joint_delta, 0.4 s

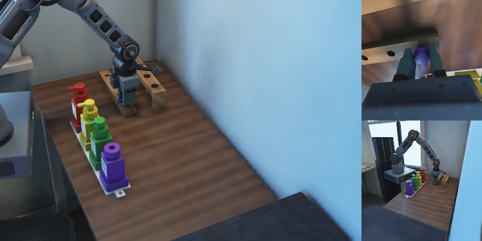R joints -24 38 106 0 36 9, 472 179 814, 1 0 -100, 25 -97 0, 28. Torso joints 458. Base. Camera 345 -1092 1728, 19 76 -62, 98 -20 5

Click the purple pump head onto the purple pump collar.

R500494501500505500488 B500500500
